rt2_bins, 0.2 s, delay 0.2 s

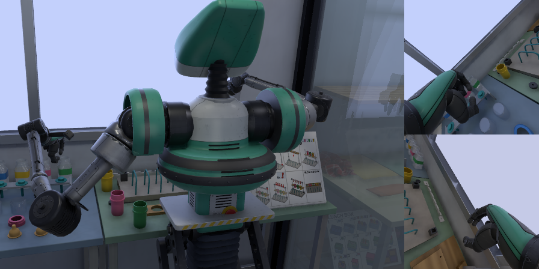R 576 -199 283, 11 4 -99, 81 57 12, 34, tips 15 23 124, 23 72 125, 7 72 125, -10 40 65, -21 39 59. L 415 421 195, 29 -10 -95, -90 31 -31, 6, tips 18 -32 106, 18 -63 108, 7 -43 74, -10 -40 66, -21 -39 60. Base. Camera -945 391 724, 89 -33 -31, -32 -94 6

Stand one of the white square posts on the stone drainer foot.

0 144 91 132 134 118 93 172 128 125 128 128 128 128 128 128 128 128 128 129 128 128 129 128 128 128 128 128 128 238 128 128 128 128 128 128 128 128 128 128 128 128 128 128 128 128 128 128
